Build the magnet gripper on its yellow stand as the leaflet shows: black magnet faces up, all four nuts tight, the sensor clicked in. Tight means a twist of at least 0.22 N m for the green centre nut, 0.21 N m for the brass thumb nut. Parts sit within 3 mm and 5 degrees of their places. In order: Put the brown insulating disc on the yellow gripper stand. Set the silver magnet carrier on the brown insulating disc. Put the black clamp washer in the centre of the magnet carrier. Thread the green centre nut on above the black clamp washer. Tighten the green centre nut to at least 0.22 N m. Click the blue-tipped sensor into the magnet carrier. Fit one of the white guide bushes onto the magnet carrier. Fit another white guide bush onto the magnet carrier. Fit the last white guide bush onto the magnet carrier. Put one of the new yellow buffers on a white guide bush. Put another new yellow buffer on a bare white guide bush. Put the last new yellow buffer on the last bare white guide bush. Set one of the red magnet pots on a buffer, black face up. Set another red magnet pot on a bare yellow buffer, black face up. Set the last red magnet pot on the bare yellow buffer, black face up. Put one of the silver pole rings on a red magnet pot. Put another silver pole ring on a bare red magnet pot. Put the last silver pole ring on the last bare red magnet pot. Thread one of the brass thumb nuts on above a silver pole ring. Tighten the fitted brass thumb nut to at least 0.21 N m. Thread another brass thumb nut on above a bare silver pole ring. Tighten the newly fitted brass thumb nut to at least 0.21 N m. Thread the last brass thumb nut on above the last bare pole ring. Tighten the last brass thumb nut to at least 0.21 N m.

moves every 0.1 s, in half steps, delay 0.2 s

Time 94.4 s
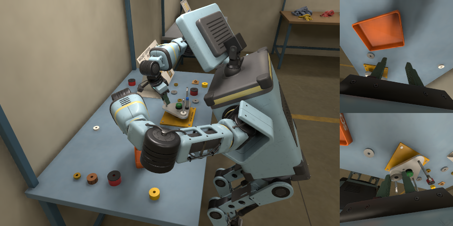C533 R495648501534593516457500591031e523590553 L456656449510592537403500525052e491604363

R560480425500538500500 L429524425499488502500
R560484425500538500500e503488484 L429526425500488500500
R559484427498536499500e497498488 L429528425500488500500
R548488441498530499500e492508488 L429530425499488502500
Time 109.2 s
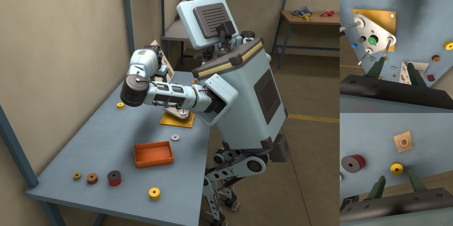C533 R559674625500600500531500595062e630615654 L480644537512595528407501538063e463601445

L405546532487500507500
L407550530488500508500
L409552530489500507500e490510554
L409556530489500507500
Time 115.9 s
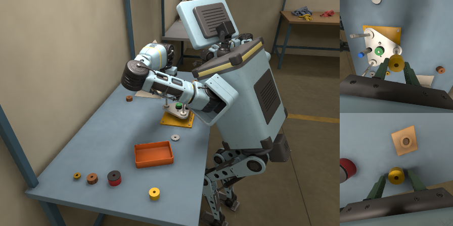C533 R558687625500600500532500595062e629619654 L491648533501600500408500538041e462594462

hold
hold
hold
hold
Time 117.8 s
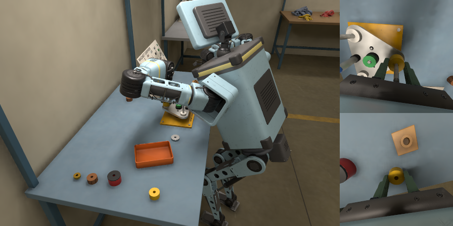C533 R559687625500600500532500595040e629619654 L491670533501600500408500538041e458604464

hold
hold
hold
hold
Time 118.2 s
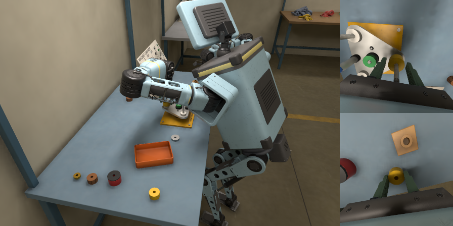C533 R559687625500600500532500595040e629619654 L491670533500600500408500538054e458604464

hold
R493472492 L500472500
R485444480e479470501 L500440500e505488497
R468432459e451456504 L500414500e514458488
R453434440e423450503 L497408495e520448485
R448436430e412448498 L484424472
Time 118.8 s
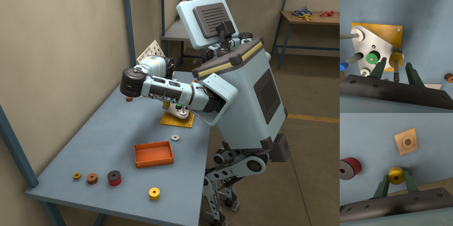C533 R557681623500600500532500595040e627617654 L491663533500600500408500538054e459602463

R448438428e408450490 L468452447500500500509
R446440423e404450482 L456482427
R444444422e406444473 L449502416
R443448424 L445512412
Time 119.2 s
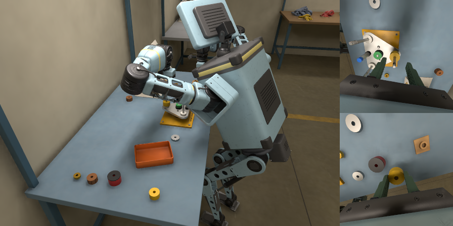C533 R545665607500600500531500595040e603603653 L487647525500600501408500538061e463597449

R442450423 L443514411
R441452420 L446516411
R441456420e414460447 L446516411
R441460420e419462441 L446518413
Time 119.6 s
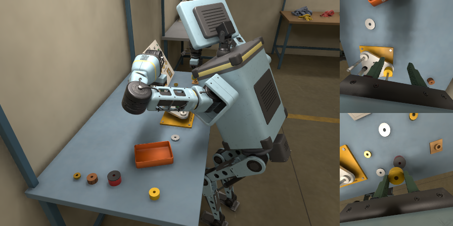C533 R535655592500600500531500595040e588594647 L476649509501600501408500538063e467605433

R441462417e422466435 L446520413
R438466414e424472429 L445522412
R438470417e431476427 L445524412499500502500
R450478432 L446526413
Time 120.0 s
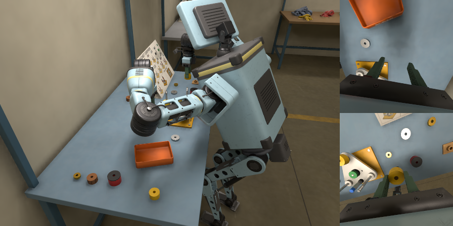C533 R520645571500600500531500595040e566585629 L463653487501600501408500538063e479619412

R463484450 L448526415
R482492475 L448528415
R495498493 L447530416
R500500500 L448530418
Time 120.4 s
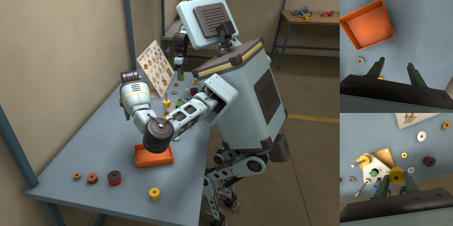C533 R511641557500600499531501595040e557583619 L452659468501600501408500538063e490626402

L448532418
L447534416
L447536416
L448538418e512508494
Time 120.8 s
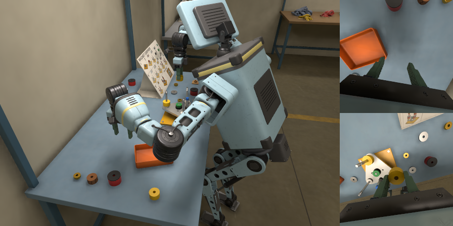C533 R510640557500600499531501595040e557583619 L441666449501600501408500538063e496629398

L450538422e507512498
L459532436
L469522455
L483512476
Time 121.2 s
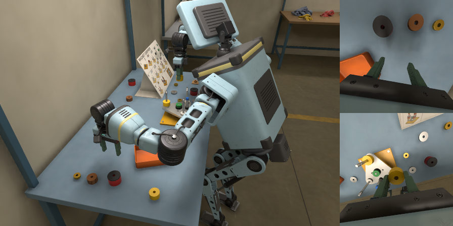C533 R510640557500600499531501595040e557582619 L430674431501600501408500538063e498631397

L493502492499500502500
hold
hold
B500500501
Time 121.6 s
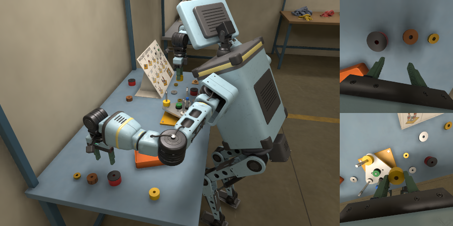C533 R510640557500600499531501595040e557582619 L427677426500600500408500538063e498631397

B497496510
B492488526
L504498501 B487480543
B484474556
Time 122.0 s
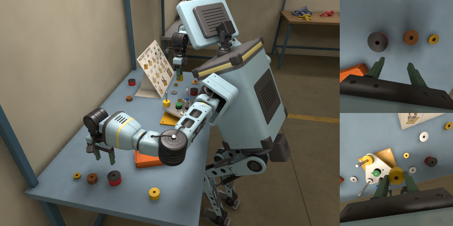C533 R510641557500600499530501595040e556582619 L428677425500600500407500537063e500631397

B483471563
B483471562
B484474556
B488481543
